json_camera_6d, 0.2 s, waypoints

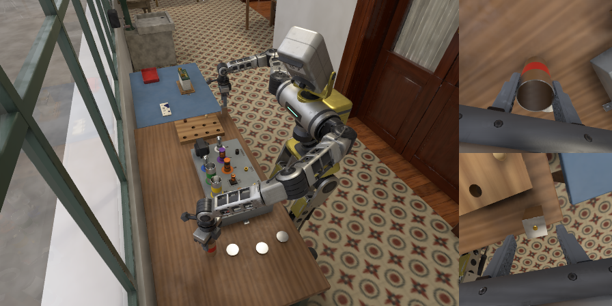R -34 -316 1667, 2 73 69, -20 -67 71, 59. L -74 336 1027, 2 73 69, 52 -59 62, 45. Base. Camera 1020, -2 -73 -69
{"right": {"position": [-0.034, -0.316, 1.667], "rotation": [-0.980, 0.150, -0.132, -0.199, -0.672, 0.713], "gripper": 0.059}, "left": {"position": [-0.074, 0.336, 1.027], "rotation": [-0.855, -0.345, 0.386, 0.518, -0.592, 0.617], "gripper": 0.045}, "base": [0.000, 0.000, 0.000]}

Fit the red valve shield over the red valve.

{"right": {"position": [-0.034, -0.316, 1.666], "rotation": [-0.980, 0.151, -0.132, -0.199, -0.672, 0.713], "gripper": 0.059}, "left": {"position": [-0.074, 0.336, 1.027], "rotation": [-0.855, -0.346, 0.386, 0.518, -0.593, 0.616], "gripper": 0.035}, "base": [0.000, 0.000, 0.000]}
